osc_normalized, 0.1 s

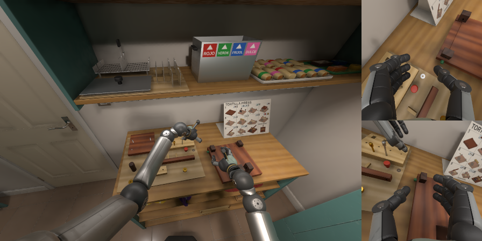R 544 -230 173, 86 10 -51, 31 -88 35, 49, tips 0 -34 145, 23 33 147, 0 33 146, -23 32 147. L 692 -111 171, 46 -48 -75, -80 -59 -11, 50, tips 0 35 145, 23 -33 146, 0 -32 147, -23 -33 147. Base. Head 0 41. Camera 140 -1 798, 75 0 -66, 0 -100 0

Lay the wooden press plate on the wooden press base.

[0.000, -0.003, -0.001, 0.000, 0.000, 0.000, 0.20, 0.000, 0.000, 0.000, 0.000, 0.000, 0.000, 0.000, 0.000, 0.000, 0.000, 0.000, 0.000, 0.000, -0.002, 0.000, 0.000, 0.000, 0.000, 0.21, 0.000, 0.000, 0.000, 0.000, 0.000, 0.000, 0.000, 0.000, 0.000, 0.000, 0.000, 0.000, 0.061, 0.163, 0.055, 0.000, 0.000]
